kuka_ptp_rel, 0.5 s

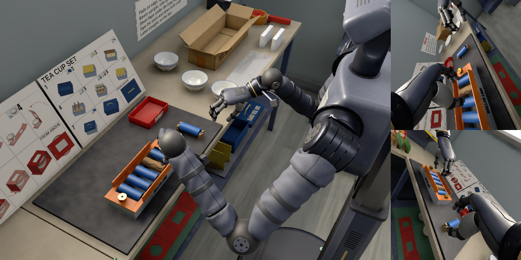R joints 8 16 -28 136 18 -74 0, 434 -38 152, 34 17 -92, 69 62 37, 46, tips 15 16 124, 24 78 126, 6 77 125, -10 40 66, -21 39 59. L joints 23 30 -5 111 65 -88 -60, 521 214 153, 38 -1 -93, -18 98 -8, 46, tips 15 -16 124, 24 -77 126, 6 -77 125, -10 -40 66, -21 -39 60. Torso joints 760. Base. Camera 95 963 1055, 30 -67 -68, -90 -43 3

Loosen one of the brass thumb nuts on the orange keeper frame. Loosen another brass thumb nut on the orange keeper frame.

R: PTP_REL {A1 -0.63, A2 0.16, A3 -0.11, A4 1.25, A5 -0.50, A6 -0.27, A7 0.20}
R: GRIP(46.6)
L: PTP_REL {A1 -0.63, A2 0.27, A3 0.42, A4 1.56, A5 0.09, A6 -0.22, A7 0.66}
L: GRIP(46.7)
SET_base({forward 120.3, left 13.0, turn_left 12.78})
